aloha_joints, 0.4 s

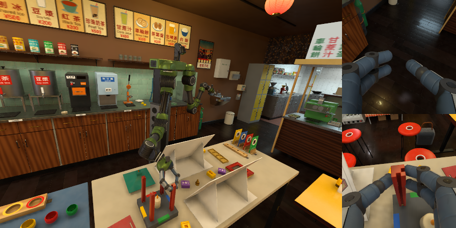R joints 69 28 69 66 -84 29, 476 -782 173, 73 -47 -50, -53 -85 2, 13, tips 0 -15 145, 12 14 146, -12 15 146. L joints 72 13 142 30 -93 100, 263 683 411, 9 82 -56, 99 -10 0, 20, tips 0 19 145, 12 -18 147, -12 -18 146. Torso joints 659. Base. Camera 706 -1282 722, -45 84 -31, 87 49 7
[1.259, 0.220, 2.477, 0.524, -1.630, 1.746, 0.16, 0.000, 0.019, 0.145, 0.012, -0.018, 0.147, -0.012, -0.018, 0.146, 1.211, 0.482, 1.197, 1.152, -1.471, 0.503, 0.10, 0.000, -0.015, 0.145, 0.012, 0.014, 0.146, -0.012, 0.015, 0.146, 0.659, 0.000, 0.000, 0.000]

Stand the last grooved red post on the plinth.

[1.259, 0.221, 2.477, 0.524, -1.631, 1.746, 0.16, 0.000, 0.019, 0.146, 0.012, -0.018, 0.147, -0.012, -0.018, 0.147, 1.213, 0.488, 1.186, 1.153, -1.479, 0.495, 0.15, 0.000, -0.019, 0.146, 0.012, 0.018, 0.147, -0.012, 0.019, 0.146, 0.659, 0.000, 0.000, 0.000]
